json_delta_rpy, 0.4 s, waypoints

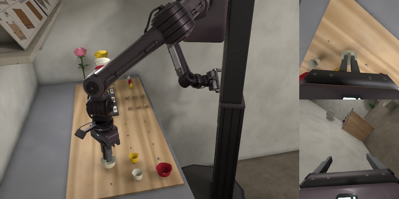R -102 -290 884, -82 -55 -18, -21 57 -79, 110. L 336 551 934, 0 0 -100, 80 -60 0, 10. Base. Camera 13 1258 1552, 20 -86 -46, -98 -21 -4

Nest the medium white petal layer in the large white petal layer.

{"right": {"position": {"x": -0.3, "y": 0.0, "z": -0.1}}, "left": {"position": {"x": -1.1, "y": -0.4, "z": -13.8}, "rotation": {"roll": -0.1, "pitch": 0.1, "yaw": 0.0}, "grip": 0.20}, "base": {"forward": -0.1, "left": -0.1, "turn_left": 0.0}}
